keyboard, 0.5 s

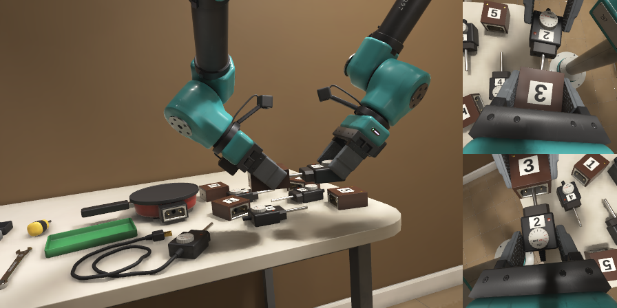R 183 136 629, -70 72 -3, -5 -1 100, 55. L 64 140 621, 72 69 3, 5 0 -100, 65. Camera 267, -1 15 99, 100 10 0

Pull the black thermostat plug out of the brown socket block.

R> d47 w3 x12 L> x12
